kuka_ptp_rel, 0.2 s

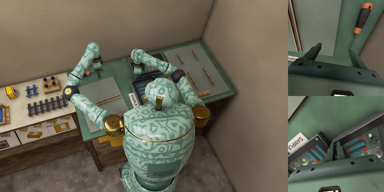R joints 103 -4 -65 71 130 -143 -135, 574 53 856, 0 1 -100, 99 -14 0, 8. L joints 115 50 -74 87 147 -141 15, 599 321 908, 0 0 -100, 98 21 0, 90. Torso joints 122. Base. Camera -387 210 2138, 52 -12 -85, -14 -99 5

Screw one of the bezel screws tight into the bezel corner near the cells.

R: PTP_REL {A1 2.32, A2 0.91, A3 -3.46, A4 -0.43, A5 0.34, A6 5.19, A7 13.12}
R: GRIP(0.4)
